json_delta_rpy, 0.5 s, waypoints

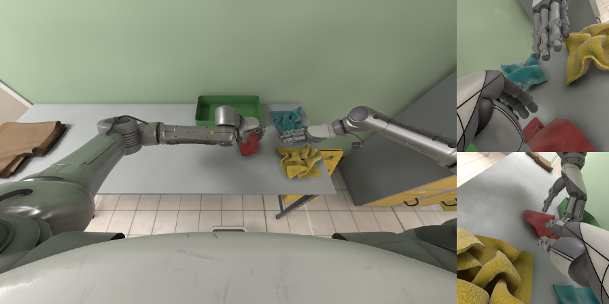R 526 -351 864, 1 12 -99, 21 97 12, 39, tips 30 105 101, 29 155 105, 5 166 110, -19 157 106. L 581 -121 866, 7 -13 -99, -46 88 -14, 66, tips 12 -10 134, 25 -91 135, 7 -92 135, -12 -93 132. Base. Head 0 57. Camera 125 -3 1454, 54 0 -84, 0 -100 0

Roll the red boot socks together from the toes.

{"right": {"thumb": {"thumb_x": -0.3, "thumb_y": -0.9, "thumb_z": 0.8}, "middle": {"middle_x": -0.2, "middle_y": -0.6, "middle_z": 0.5}, "ring": {"ring_x": 0.0, "ring_y": 0.0, "ring_z": 0.1}}, "left": {"position": {"x": 2.6, "y": 7.8, "z": -29.9}, "rotation": {"roll": -1.1, "pitch": -0.6, "yaw": 3.9}, "thumb": {"thumb_x": -0.4, "thumb_y": 0.0, "thumb_z": 0.1}, "index": {"index_x": 0.2, "index_y": -0.3, "index_z": -0.1}, "ring": {"ring_x": 0.0, "ring_y": -0.2, "ring_z": 0.0}}, "head": {"pan": 0.1, "tilt": 0.0}}
